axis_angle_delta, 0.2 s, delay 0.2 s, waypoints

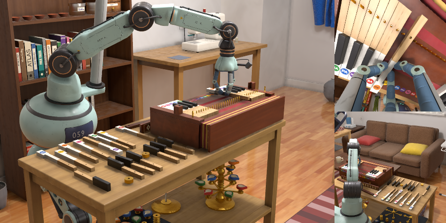R 480 422 123, 0 -1 -100, 0 -100 1, 14, tips 0 -14 147, 13 9 146, -13 9 147. Base. Camera 1543 -1056 602, -66 69 -30, 73 69 -1

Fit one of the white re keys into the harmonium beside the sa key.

position: 0.0 0.0 0.0; gripper: 2.9; thumb: 0.0 -0.5 0.0; index: 0.8 0.4 -0.1; middle: -0.8 0.4 -0.1
base: 0.0 0.0 0.0
